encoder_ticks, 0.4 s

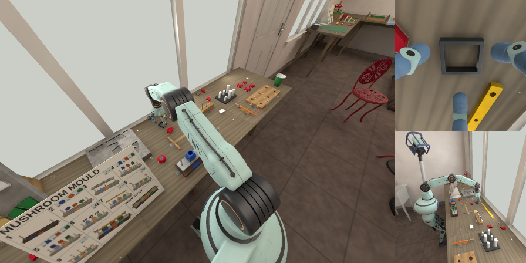R joints 11 65 47 1 62 2, 660 -137 36, 0 0 -100, 97 -24 0, 69, tips 0 -43 147, 37 21 146, -36 21 146. Torso joints 298. Base. Camera 24 155 725, 44 -45 -78, -72 -70 0
2178,2785,2578,2065,2757,2070,69,0,-43,147,37,21,146,-36,21,146,298,0,0,2048

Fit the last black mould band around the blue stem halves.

2177,2803,2575,2065,2741,2069,69,0,-42,147,37,21,146,-37,21,146,298,0,0,2048
